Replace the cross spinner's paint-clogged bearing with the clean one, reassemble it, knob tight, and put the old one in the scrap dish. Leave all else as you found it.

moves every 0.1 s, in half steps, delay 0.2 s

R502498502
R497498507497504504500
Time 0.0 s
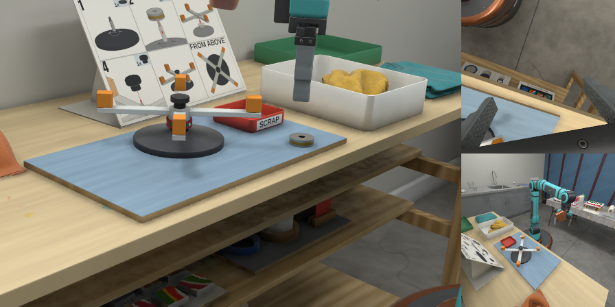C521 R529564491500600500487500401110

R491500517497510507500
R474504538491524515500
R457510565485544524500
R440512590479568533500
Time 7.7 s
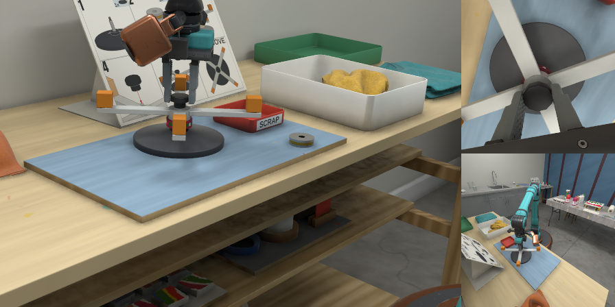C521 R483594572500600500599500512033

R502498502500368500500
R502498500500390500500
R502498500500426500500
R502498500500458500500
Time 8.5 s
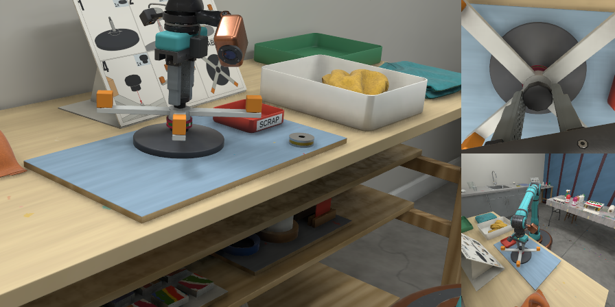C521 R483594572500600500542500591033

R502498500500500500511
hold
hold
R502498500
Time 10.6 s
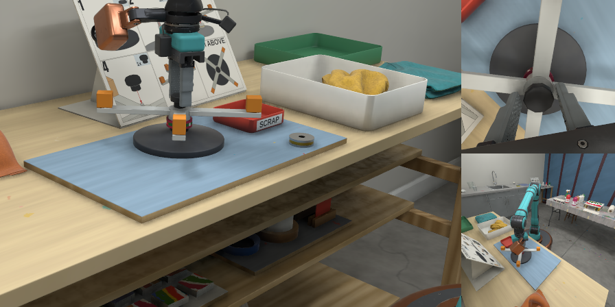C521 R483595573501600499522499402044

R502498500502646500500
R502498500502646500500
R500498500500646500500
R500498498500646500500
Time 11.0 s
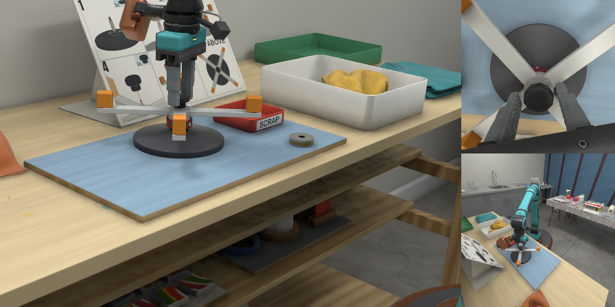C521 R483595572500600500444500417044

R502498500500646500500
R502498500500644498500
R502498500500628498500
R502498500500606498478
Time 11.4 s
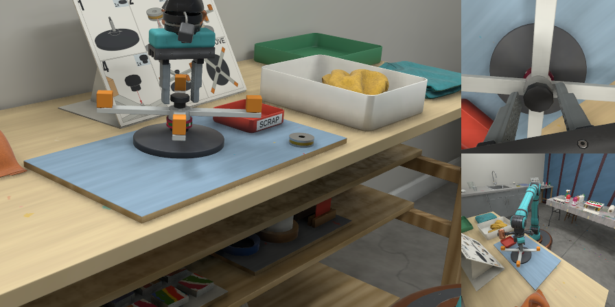C521 R483595572500600500401500483044

R502498498500570500500
hold
hold
R502496498500498500500
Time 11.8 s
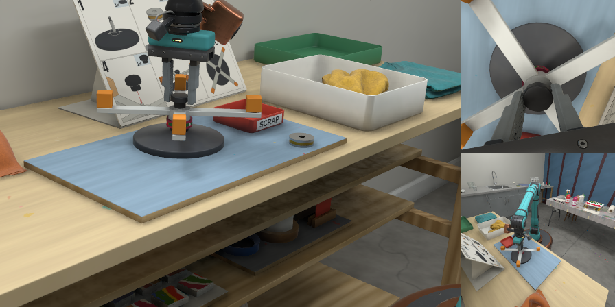C521 R483595573500600500405500530034

R502496498500462500500
R502496498500422500500
R502496498500388500500
R502496498500368500500
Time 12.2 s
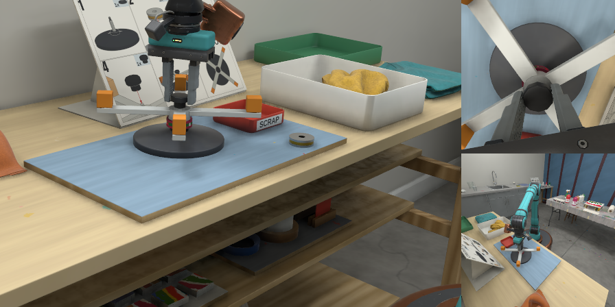C521 R483595573500600500401500516034

R502496498500358500500
R502496498500352500500
R502496498500352500500
R504496499500352500500
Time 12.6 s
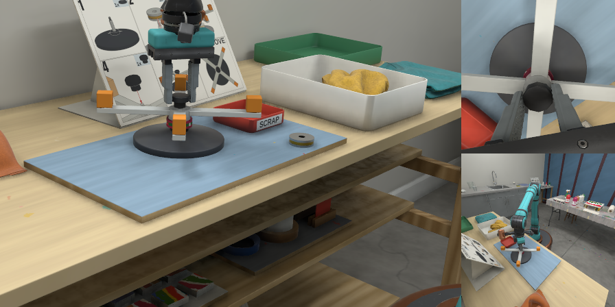C521 R483595573500600500416500445034

R504496499500352500500
R504496499500350500500
R504496499500350500500
R504496499500350500500
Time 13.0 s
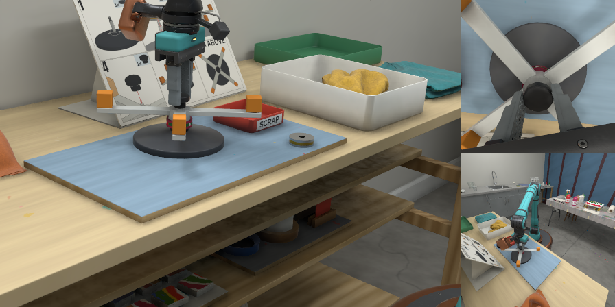C521 R483594572500600500482500402033

R504496501500352500500
R504496501500352500500
R504496501500352500500
R504496501500352500500
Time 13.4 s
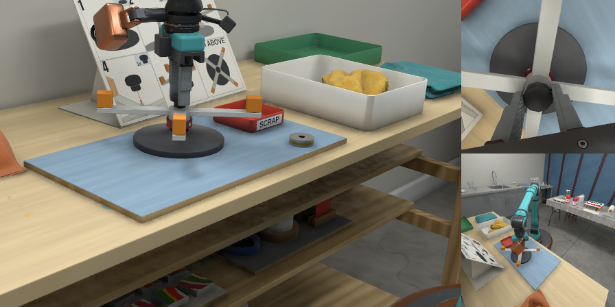C521 R483594572500600500559500419034

R504496501500352500500
R504496501500352500500
R504496501500350500500
R502496500500350500500
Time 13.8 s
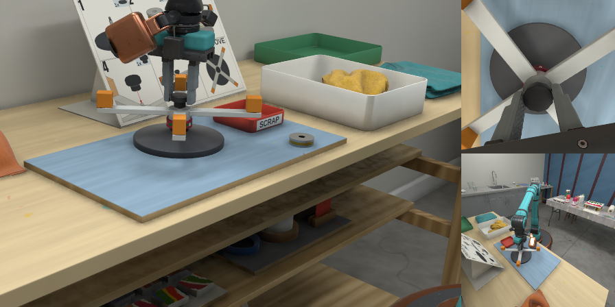C521 R483594572500600500599500487034

R502496500500350500500
R502496500500358500500
R502496500500374500500
R502496500500400500500
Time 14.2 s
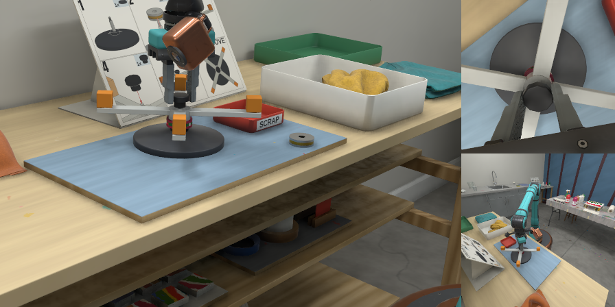C521 R483594572500600500577500564034

R502496500500436500500
hold
hold
hold
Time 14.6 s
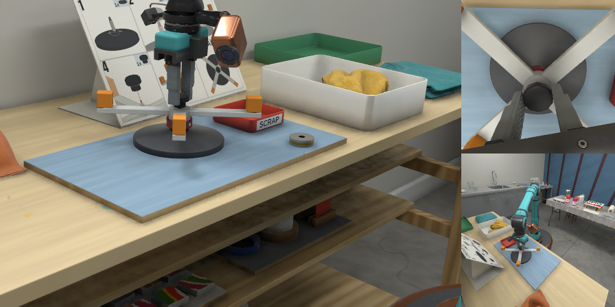C521 R483594572500600500543500590034

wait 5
R502496502
hold
hold
R502496500500500500511
hold
R502496500
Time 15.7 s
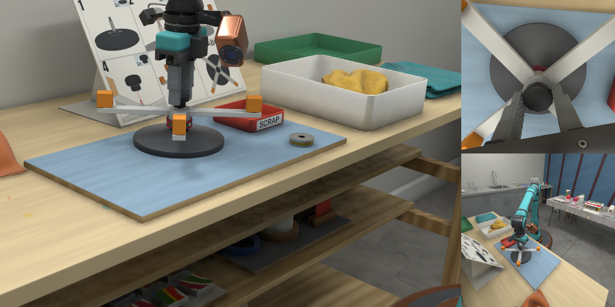C521 R483594572500600500541500591034

hold
R502498500500512500500
R502498500500546500500
R502498500500584500500
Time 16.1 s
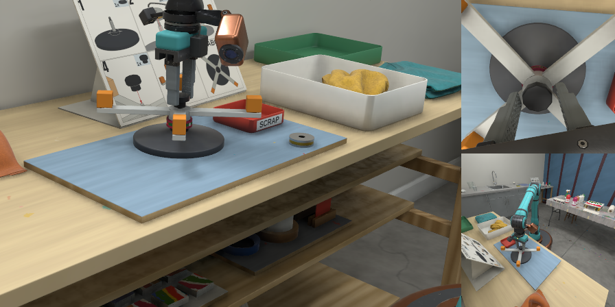C521 R483594573500600500543500590045

R502498500500616500500
R502498500500634500500
R502496498500642500500
R502496498500644500500
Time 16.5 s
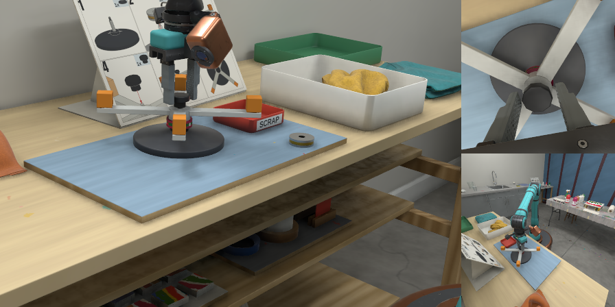C521 R483594573500600500583500556045

R502496498500646502500
R502498500500646502500
R502498500500646502500
R502498500500646500500
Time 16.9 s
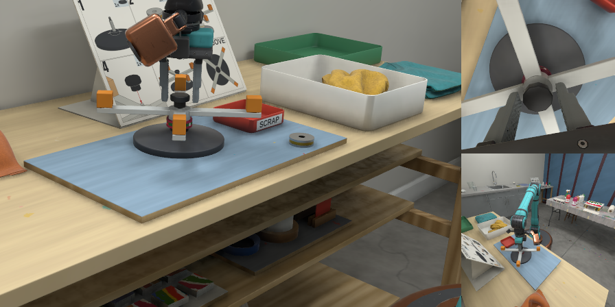C521 R483594572500600500598500479045

R502498500500646500500
R502498500502646500500
R502498500502646500500
R502498498502646500500
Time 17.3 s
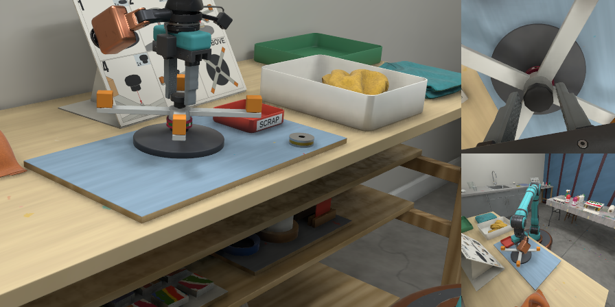C521 R483594573500600499552499414045

R500498498502646500500
R500496498500646500500
R502496500500646500500
R502498500500646500500
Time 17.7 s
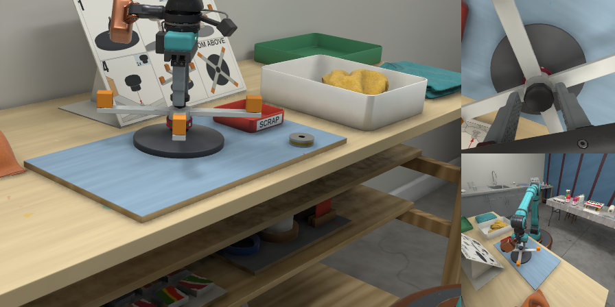C521 R483594572500600500474500404045

R502498500502646500500
R502498500502646498500
R502498498500646498500
R502498498500638500500
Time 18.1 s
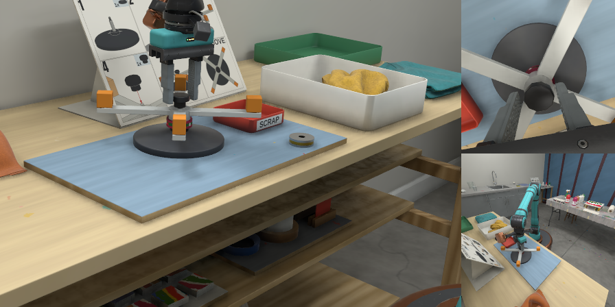C521 R483594573500600500412500453045

R500498500500622500500
R500498500500592500478
R500498500500556498500
hold
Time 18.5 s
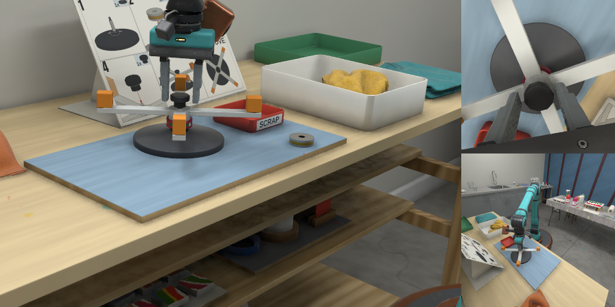C521 R483594573499600500402499520045

hold
hold
hold
R502496500500482500500
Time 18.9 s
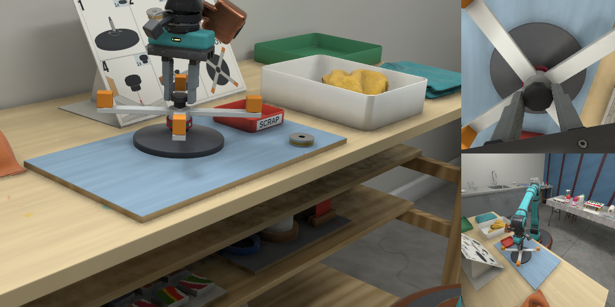C521 R483594573500600500405500532034

R502496500500446500500
R502496500500408500500
R502496500500380500500
R502496500500364500500
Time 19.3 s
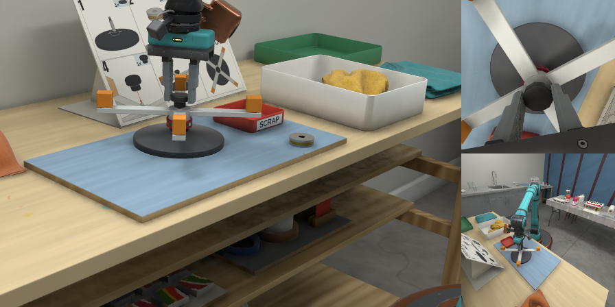C521 R483594573500600500400500509033

R502496498500358500500
R502496498500356500500
R504496501500354500500
R504496501500354500500
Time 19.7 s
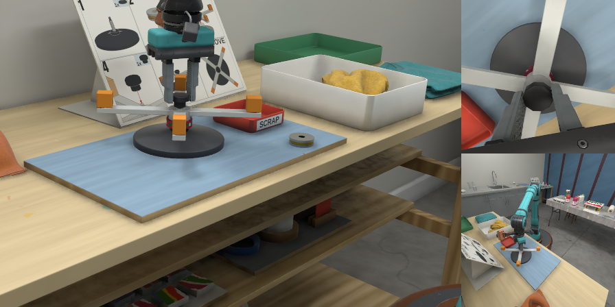C521 R483594573500600500422500438033

R504496501500354500500
R504496501498354500500
R504496501498354500500
R504496501500354500500
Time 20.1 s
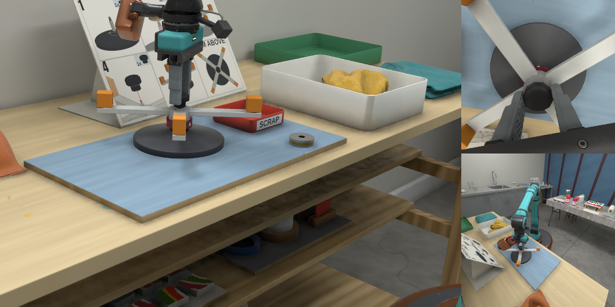C521 R483594572500600500491500400033

R504496501500354500500
R504496501500354500500
R504496501500354500500
R504496501500354500500
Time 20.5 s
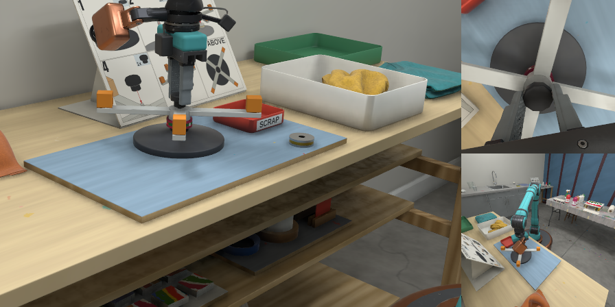C521 R483594572500600500566500425033

R504496503500354500500
R504496503500354500500
R504496503500354500500
R504496503500354500500
